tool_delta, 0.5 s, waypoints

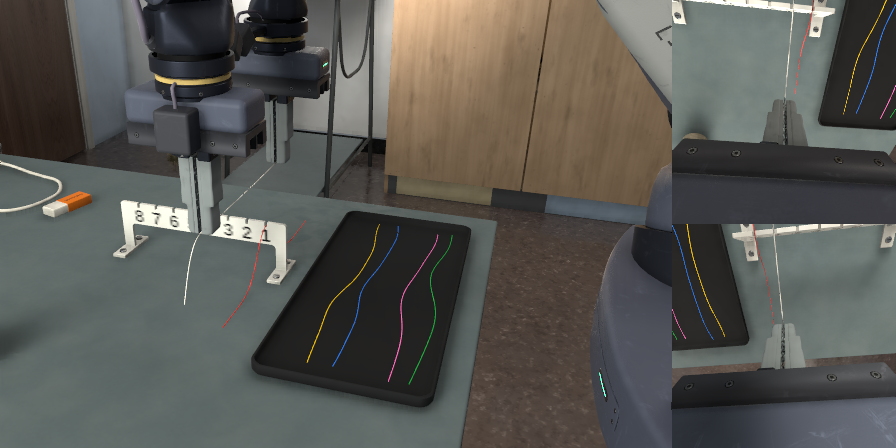R -62 260 743, 0 100 0, -96 0 28, 2. L -116 261 555, 1 100 0, 96 -1 -28, 2. Base. Camera 1215, 1 43 90, 100 -2 0

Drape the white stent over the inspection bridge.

R500500535500500500504 L500499535500500500504 B500500500
